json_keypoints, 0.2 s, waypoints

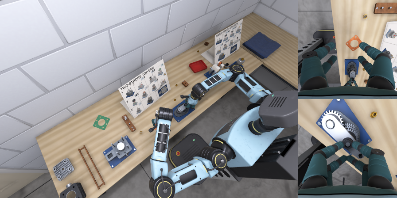R 384 -15 114, 1 0 -100, 75 -66 0, 17, tips 18 -15 131, 19 18 131, -19 5 127, -19 -8 128. L 359 304 220, 0 0 -100, 100 -1 0, 53, tips 19 35 131, 19 -35 131, -19 -35 131, -19 35 131. Base. Camera 227 537 1068, 35 -31 -88, -60 -80 4
{"right": {"points": [383.1, -15.1, 234.5, 370.0, -2.9, 114.4, 397.6, -27.2, 114.6], "thumb": [18.2, -15.4, 131.1], "index": [18.6, 17.6, 130.6], "middle": [-18.6, 5.3, 127.4], "ring": [-18.6, -7.8, 127.9]}, "left": {"points": [358.9, 303.7, 340.1, 395.5, 303.2, 220.1, 322.3, 303.9, 220.1], "thumb": [18.8, 34.5, 131.3], "index": [18.6, -34.9, 130.8], "middle": [-18.6, -34.7, 131.2], "ring": [-18.6, 35.0, 130.6]}, "base": [0.0, 0.0, 0.000]}

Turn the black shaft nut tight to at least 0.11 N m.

{"right": {"points": [376.5, -5.3, 234.0, 375.7, 5.3, 114.0, 380.1, -15.8, 114.0], "thumb": [18.3, -5.2, 127.4], "index": [18.6, 4.7, 126.1], "middle": [-18.6, 3.8, 126.4], "ring": [-18.6, -5.8, 126.9]}, "left": {"points": [358.5, 301.9, 340.5, 395.6, 302.1, 220.6, 321.9, 303.1, 220.4], "index": [18.6, -35.3, 130.8], "middle": [-18.6, -35.3, 131.3], "ring": [-18.6, 35.6, 131.3]}, "base": [-0.6, 0.4, 0.000]}
